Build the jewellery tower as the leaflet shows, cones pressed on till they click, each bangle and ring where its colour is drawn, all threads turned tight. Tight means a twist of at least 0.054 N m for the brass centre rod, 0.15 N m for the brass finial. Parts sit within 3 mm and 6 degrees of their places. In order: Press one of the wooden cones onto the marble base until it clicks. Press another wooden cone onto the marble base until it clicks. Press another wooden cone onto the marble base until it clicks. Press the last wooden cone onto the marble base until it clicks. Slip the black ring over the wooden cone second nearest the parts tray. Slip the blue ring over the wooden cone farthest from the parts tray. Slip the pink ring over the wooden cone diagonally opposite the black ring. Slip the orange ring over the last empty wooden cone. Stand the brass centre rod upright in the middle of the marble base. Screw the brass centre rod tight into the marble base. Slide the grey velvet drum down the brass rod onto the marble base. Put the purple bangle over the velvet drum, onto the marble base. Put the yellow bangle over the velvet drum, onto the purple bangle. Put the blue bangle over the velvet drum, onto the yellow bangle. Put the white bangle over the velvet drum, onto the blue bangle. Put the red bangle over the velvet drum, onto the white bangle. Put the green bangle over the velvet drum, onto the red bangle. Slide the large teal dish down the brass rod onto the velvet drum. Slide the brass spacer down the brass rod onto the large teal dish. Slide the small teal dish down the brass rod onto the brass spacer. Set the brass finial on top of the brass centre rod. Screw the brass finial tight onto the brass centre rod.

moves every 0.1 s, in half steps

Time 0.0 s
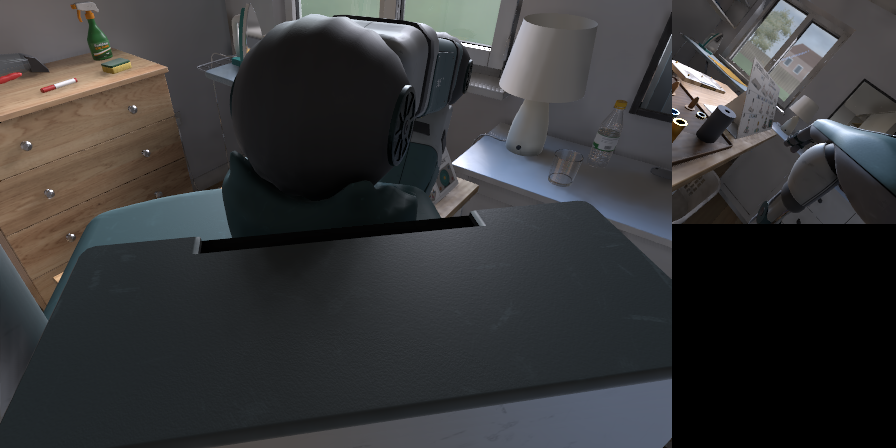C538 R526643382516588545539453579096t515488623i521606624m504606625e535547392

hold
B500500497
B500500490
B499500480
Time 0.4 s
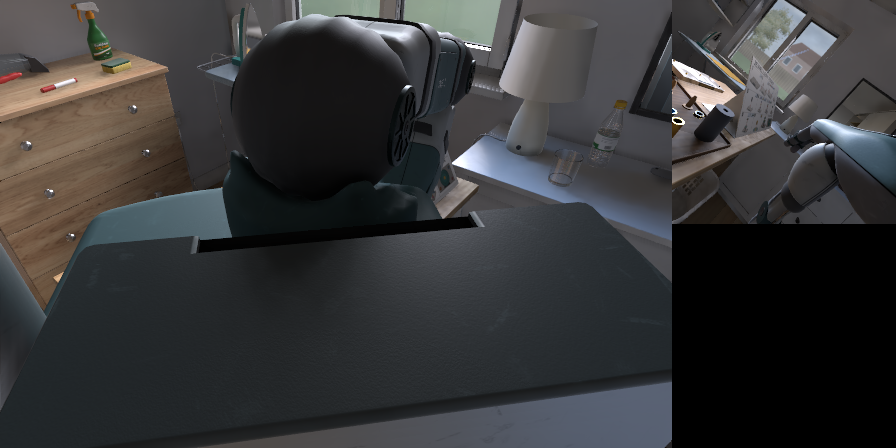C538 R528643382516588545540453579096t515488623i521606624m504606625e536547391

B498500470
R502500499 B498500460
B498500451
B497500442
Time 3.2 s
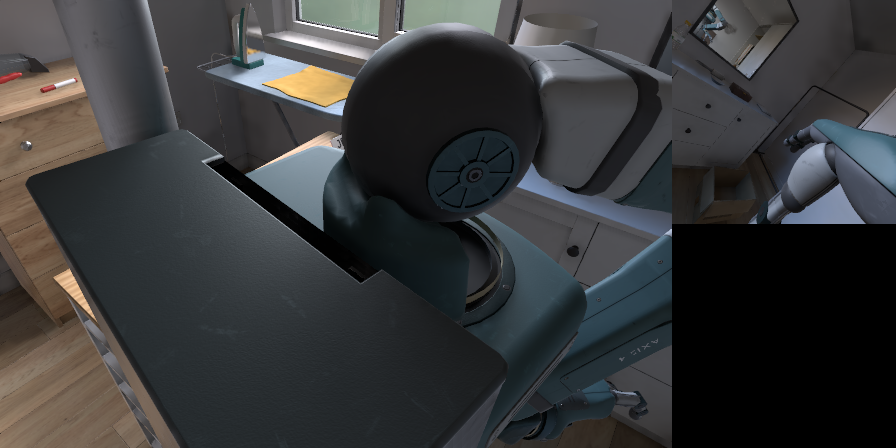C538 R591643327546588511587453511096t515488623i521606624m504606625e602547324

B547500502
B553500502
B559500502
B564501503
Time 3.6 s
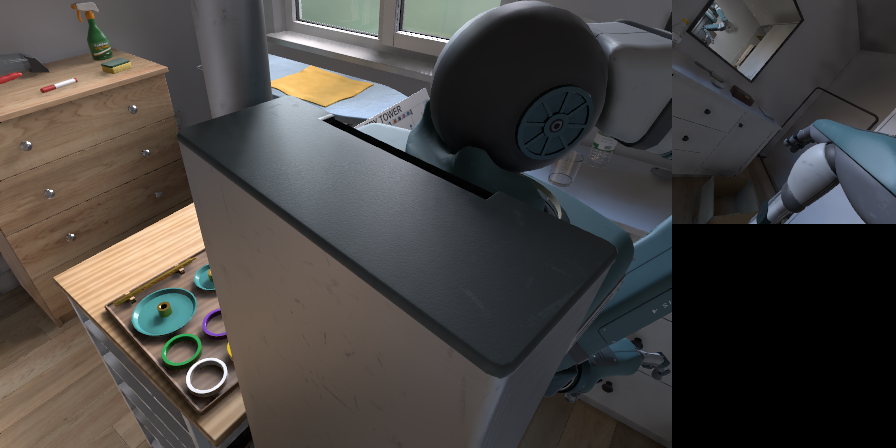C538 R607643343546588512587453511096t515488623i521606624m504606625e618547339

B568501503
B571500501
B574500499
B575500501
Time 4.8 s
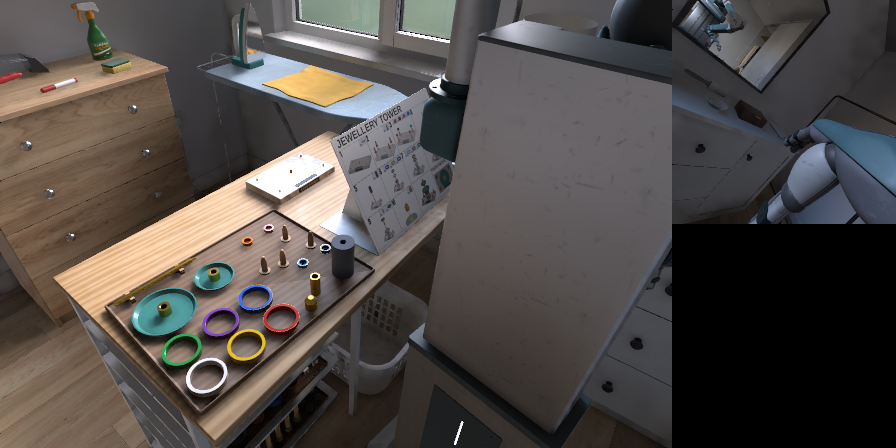C538 R668643401546588512587453512096t515488623i521606624m504606625e679547397

B537500501
B529500501
B521500501
B512500500
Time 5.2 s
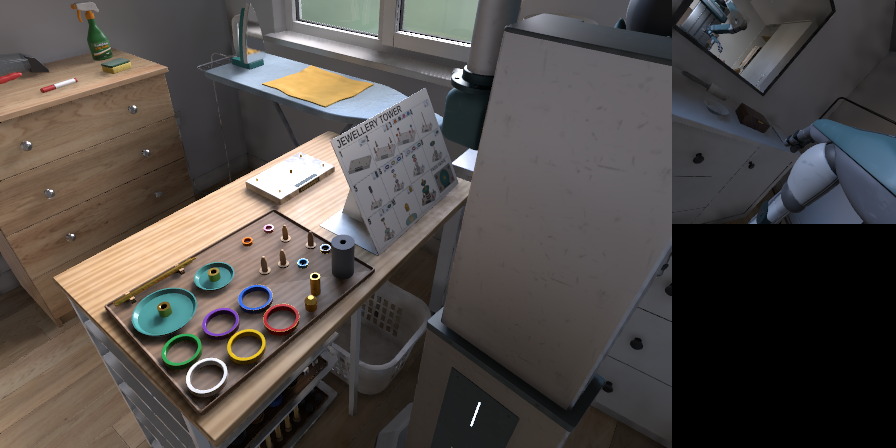C538 R676643409546588512587453513096t515488623i521606624m504606625e688547406

hold
hold
hold
hold
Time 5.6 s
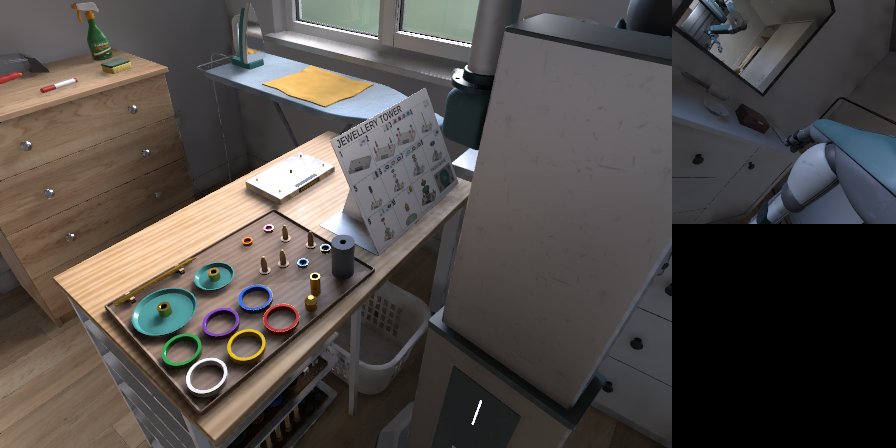C538 R676643409546588512587453513096t515488623i521606624m504606625e689547407

hold
B500500501
B500500505
B501500512
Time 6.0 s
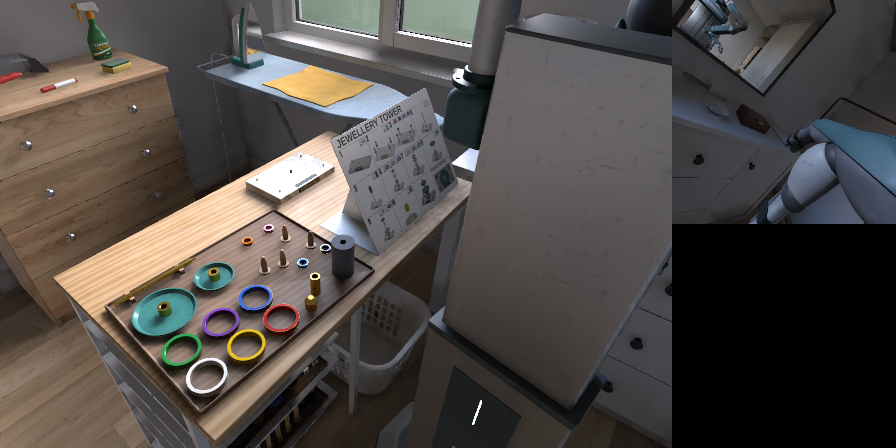C538 R676643409546588513587453513096t515488623i521606624m504606625e689547408

B501500519
B501500526
R500500500500500500500 B502500533
B502500540
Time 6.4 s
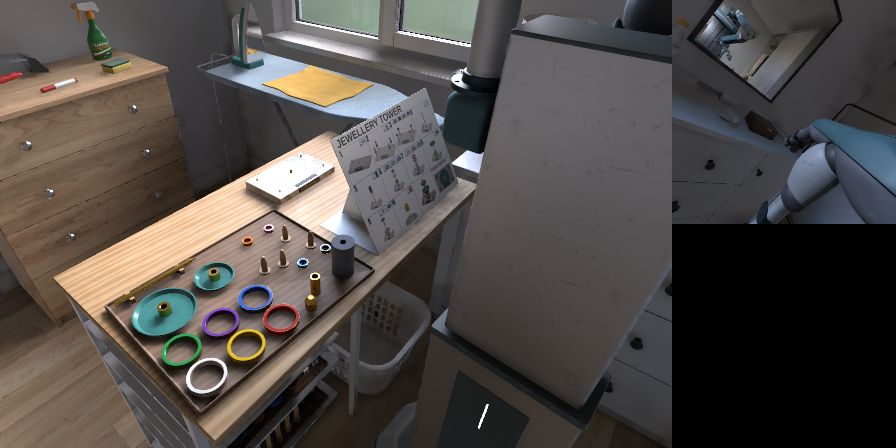C538 R674643416545588516586453520096t515488623i521606624m504606625e687547414

B503500545
B503500551
R498500501 B503500557
B503500563
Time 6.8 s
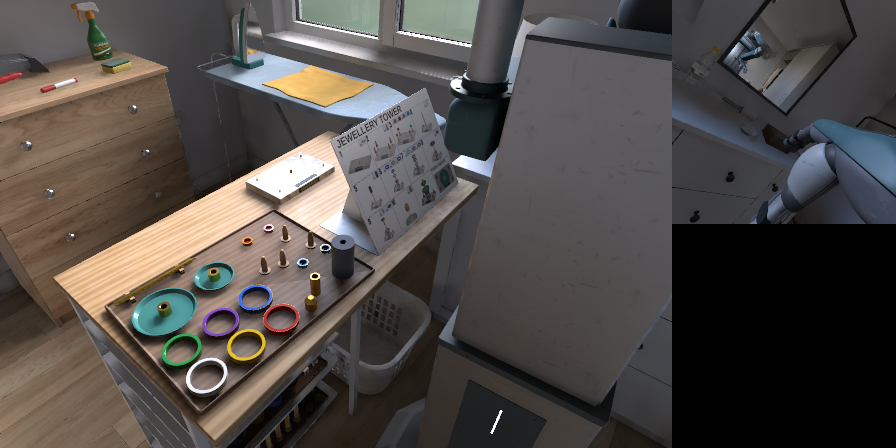C538 R668643429541588523582453533096t515488623i521606624m504606625e682547428

B504500567
B504500572
B504500576
B504500580
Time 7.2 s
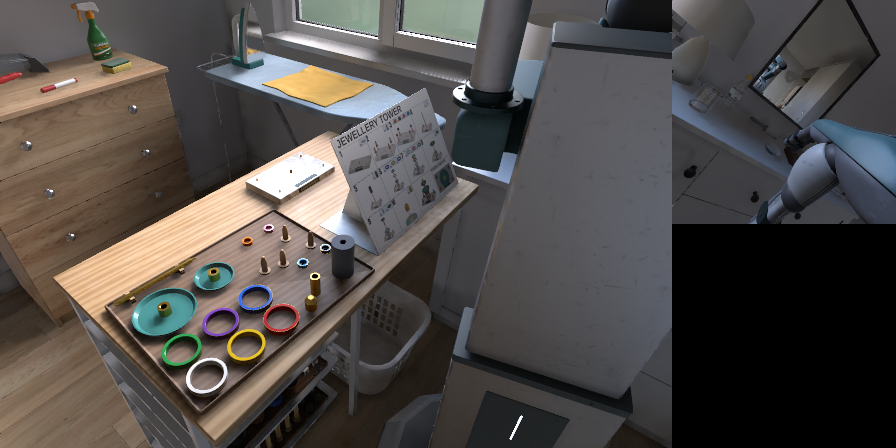C538 R658643444536588531573453550096t515488623i521606624m504606625e672547446

B505500582
B505500584
B505500587
B505500589
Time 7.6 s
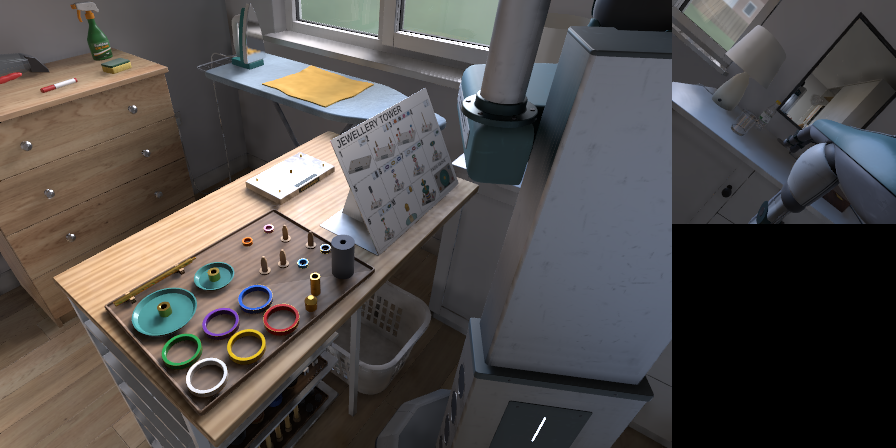C538 R642643459527588539559453566096t515488623i521606624m504606625e655547463

B505500590
B505500590
B505500589
B505500588
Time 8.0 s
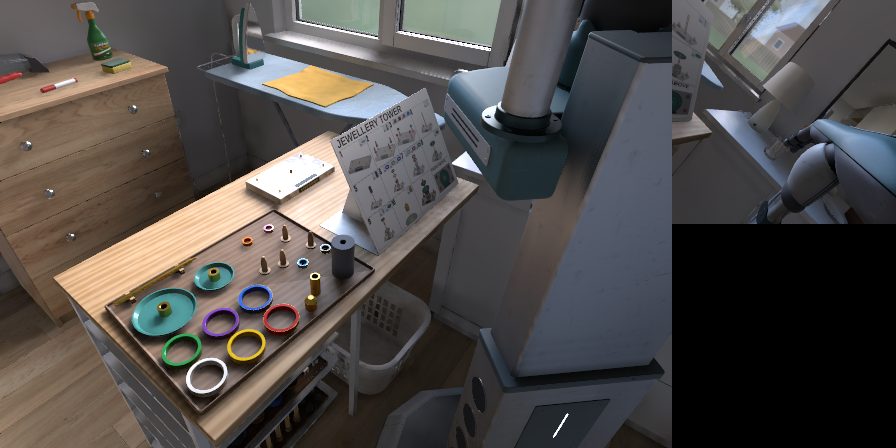C538 R622643469516588545540453579096t515488623i521606624m504606625e634547477

B505500587
B505500585
B505500582
B505500579
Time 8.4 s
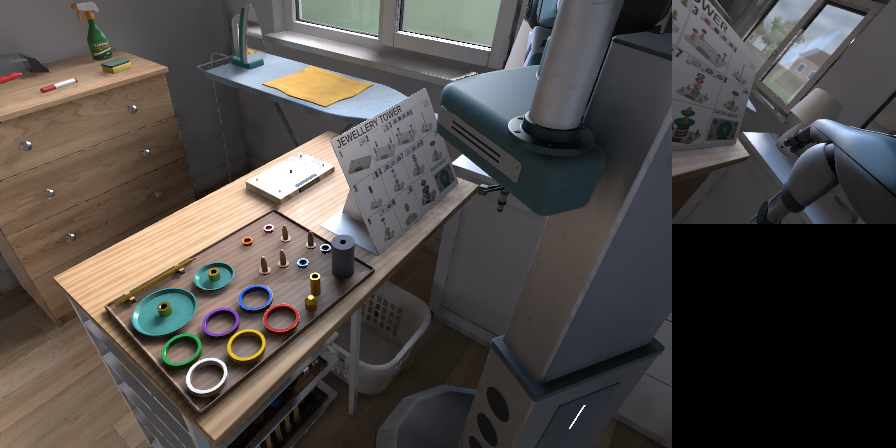C538 R601643474505588547520453586096t515488623i521606624m504606625e611547485

B504500576
B504500572
B504500567
B504500562
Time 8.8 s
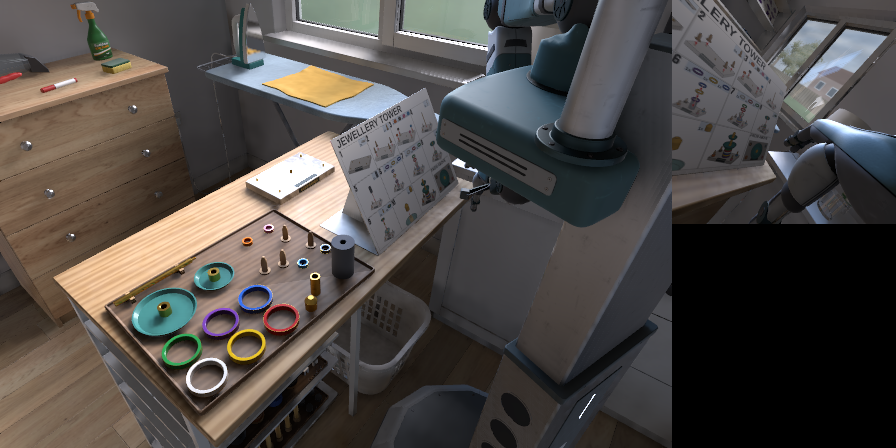C538 R583643474495588547502453588096t515488623i521606624m504606625e590547487

B503500556
B503500550
B503500544
B502500538
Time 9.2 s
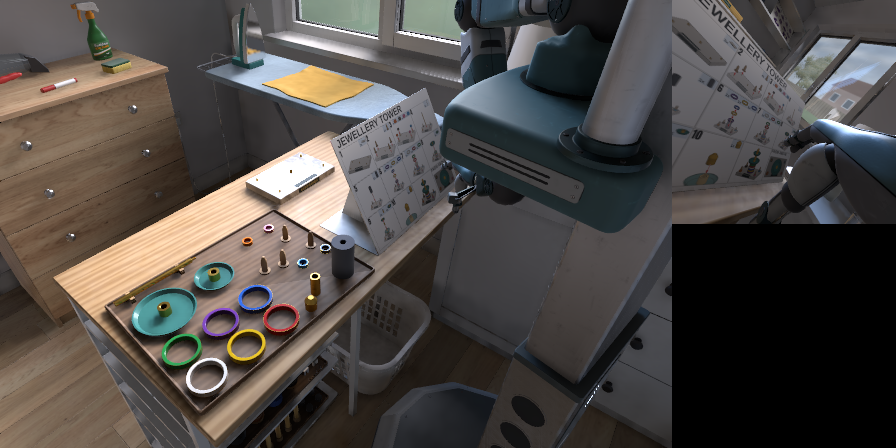C538 R571643472489588546490453588096t515488623i521606624m504606625e575547485

B502500531
B502500524
B501500517
R501500502 B500500511
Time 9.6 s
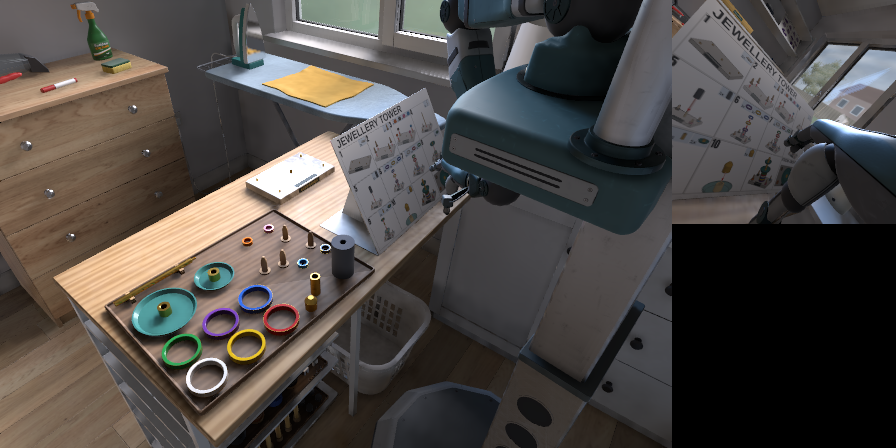C538 R566643471486588545484453587096t515488623i521606624m504606625e567547484

hold
hold
hold
B500500500
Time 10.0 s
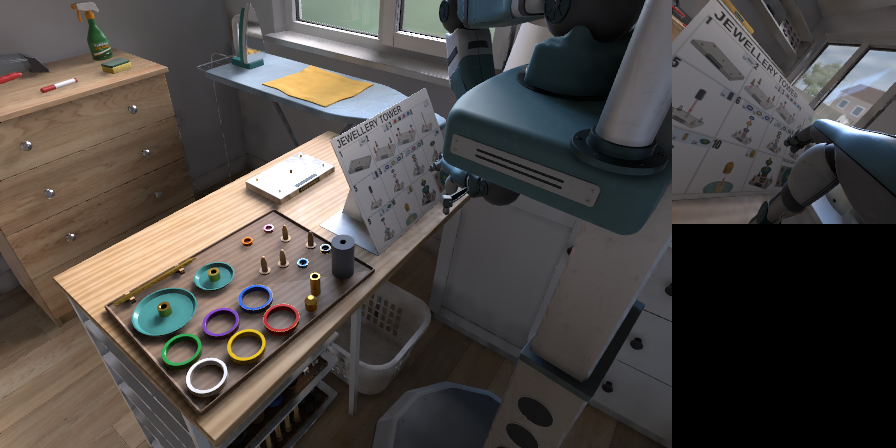C538 R565643471486588545484453587096t515488623i521606624m504606625e567547484

hold
Ri501500500
Ri502500500m501500500
Ri502500500m502500500
Rm502500500
hold
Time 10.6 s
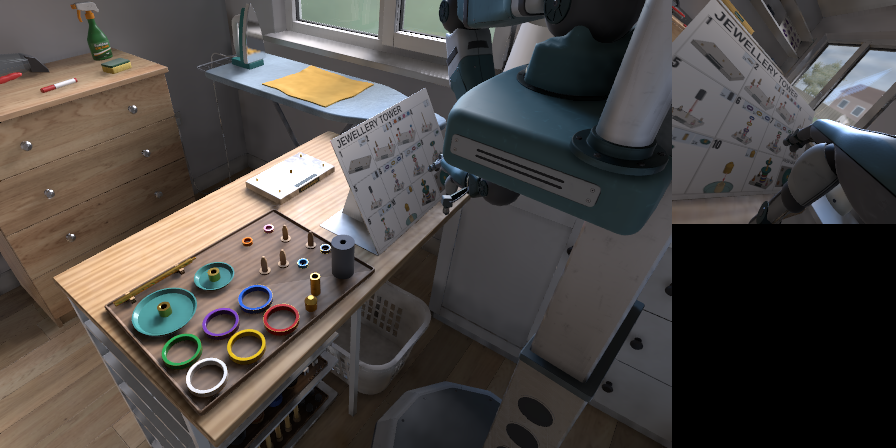C538 R565643471486588545484453587096t515488623i523605624m506606625e567547484

hold
hold
R508490516497504499500t500502501i501497501m500498500
R516478535494508499500t500511501i501485501m500488500
R522460557489512498500t500512501
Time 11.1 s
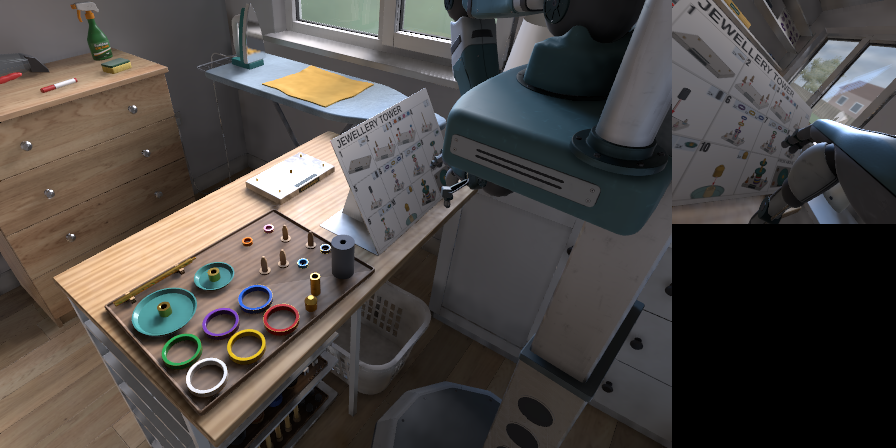C538 R567640475488589543487455588089t515493624i524595626m506599625e569542485

R529446571486514497500t500512501i500489500m500488500
R526430578483514496500t500508501i500490500m500488500
R516420577481508496500t500504499i500489500m500488500
R494410568479500497500t500503498i500489500m500488500
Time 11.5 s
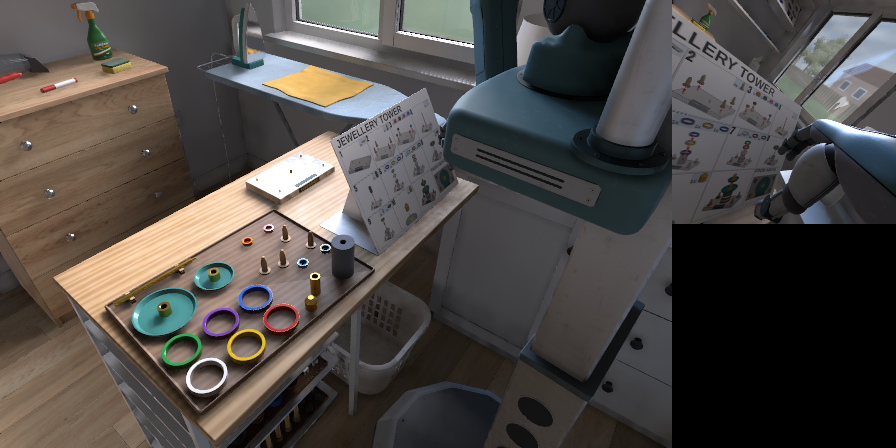C538 R571626491493594532493467594064t515504625i524582626m506584625e576510486

R471408554478492495500t500507499i500488500m500488500
R444412536478484495500t500510500i500488500m500488500
R426420519481478496500t500511500i500487500m500488500
R411432502483474496500t500511500i500494500m500488500
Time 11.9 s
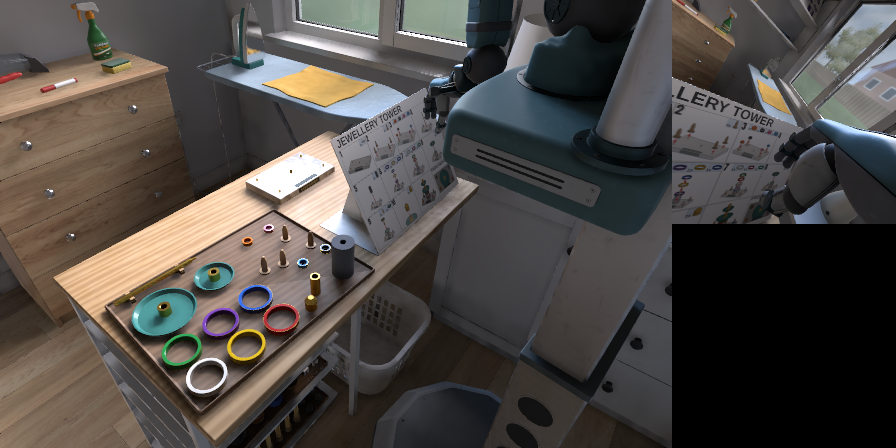C538 R560609497494598518480481596038t515515625i524567626m506569626e572477470

R403440489485472495500t500511500i500494500m500495500
R398450475488470496500t500511500m500495500
R398458463488468496500t500511500
R399466453490468495500t501509498i499494498m500493498
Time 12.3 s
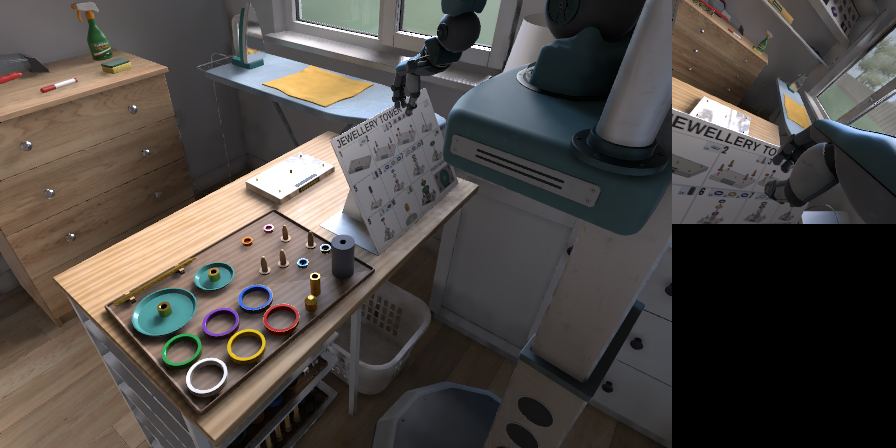C538 R540599491495600508459491591020t515528625i524563626m506563626e564463453

R399472446491468497500t500504500i500500499m500499500
R401480438492466495500t500502500i500501500
R403488431492466495500
R408498424492466495500
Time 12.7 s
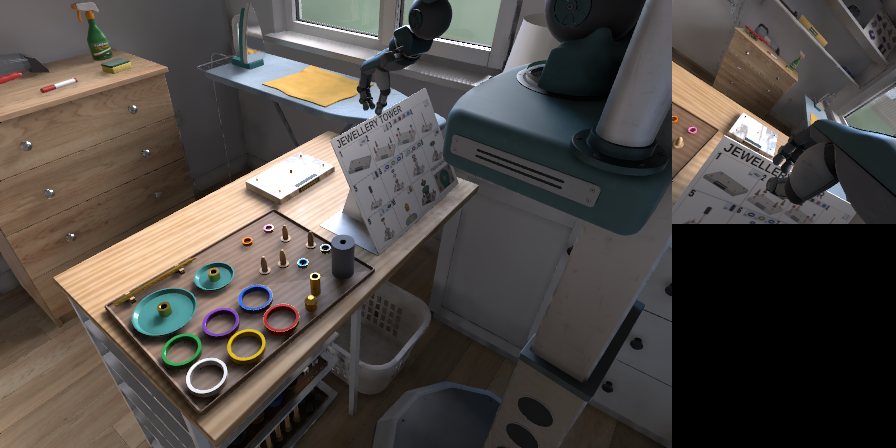C538 R521595478498600502439497579016t516531624i524563625m506562626e557458441

R411506417493466497500
R418516413495466496500
R421526410495468496500
R429542412496470498500
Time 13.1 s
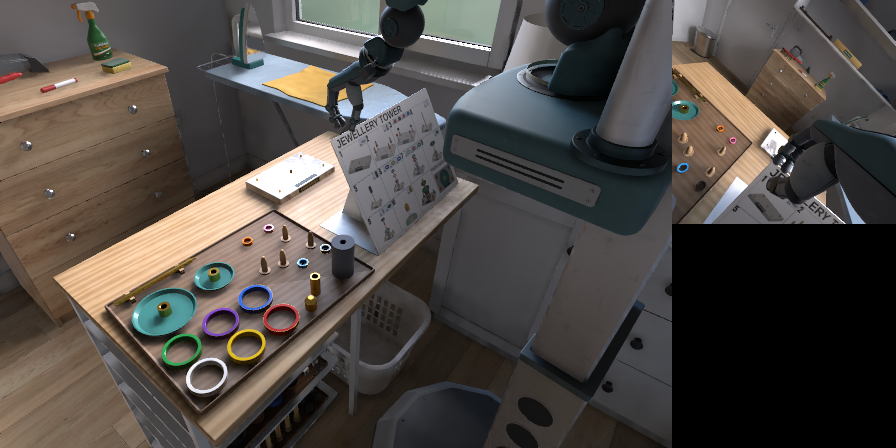C538 R506598461501600498422502562016t516531624i524563625m506562626e548459435

R434556416496470498500
R442574425499474498500
R448588438500478500500
R457600456500484500500
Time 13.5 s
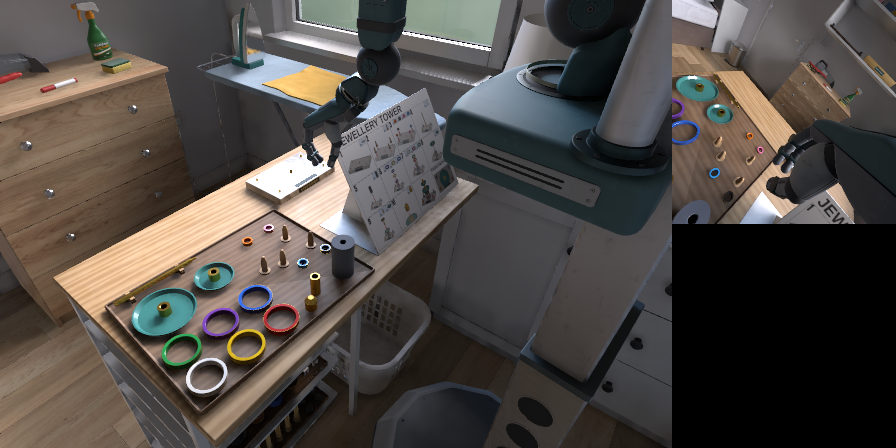C538 R495614447504600498412504547016t516531624i524563625m506562626e531470433

R464608473499490503500
R471612492
R478612507502500503500
R482612521502502503500
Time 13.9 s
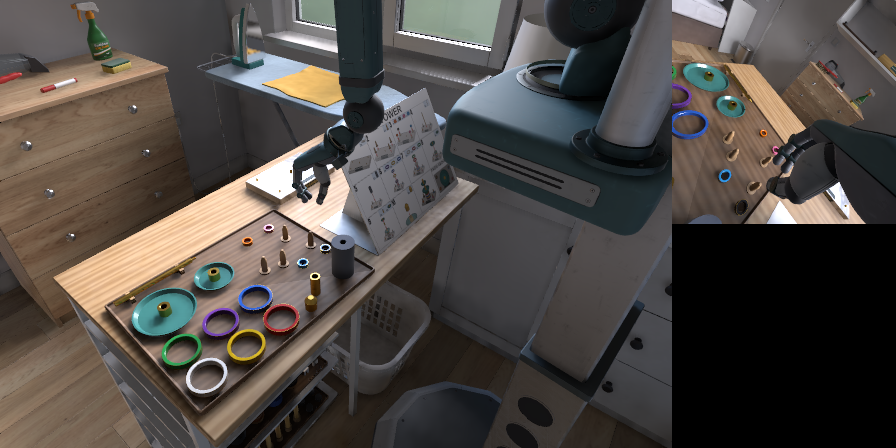C538 R490636447503600499411503545016t516531624i524563625m506562626e517492437

R486608530502504503500
R492594536502506503500
R497578535502508503500
R498556527
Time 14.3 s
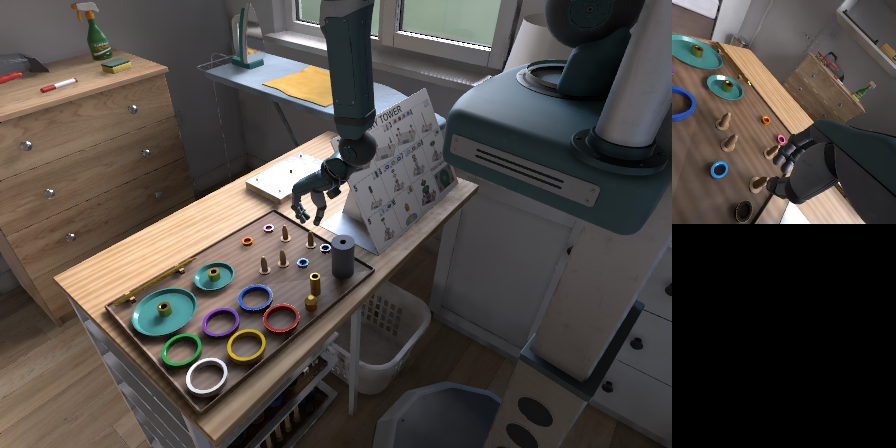C538 R487654454501600499413501549016t516531624i524563625m506562626e513512443

R500536519501504502500
R502516511
hold
hold
R500500500
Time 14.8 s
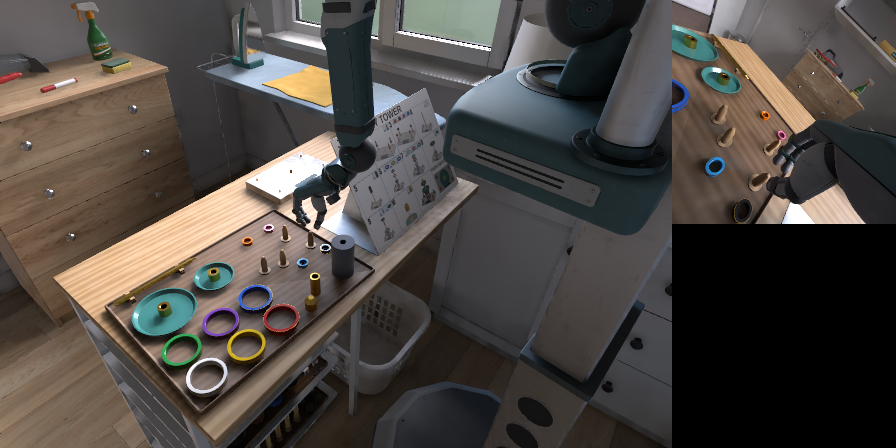C538 R487658455500600500413500550016t516531624i524563625m506562626e513517445

R500504500
R497518499
R497534499
R499548498
